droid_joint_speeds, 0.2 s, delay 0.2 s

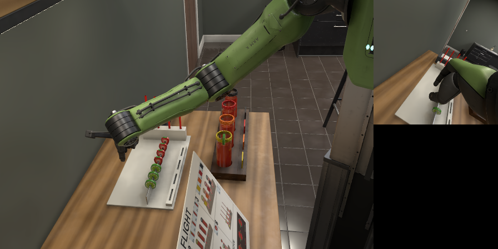R joints 10 41 75 -109 129, 354 -581 1024, 3 -23 -97, -78 -61 12, 10, tips 15 29 124, 15 64 125, 7 44 74, -10 40 66. Torso joints 933. Base. Camera 814 121 1644, -61 -58 -55, -66 75 -6

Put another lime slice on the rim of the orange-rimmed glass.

[0.07, -0.03, -0.11, 0.05, -0.03, 0.90, 0.000, 0.000, 0.000, 0.000, 0.000, 0.000, 0.000, 0.000, 0.000, 0.000, 0.000, 0.000, 0.000, -0.004, 0.000, -0.16]
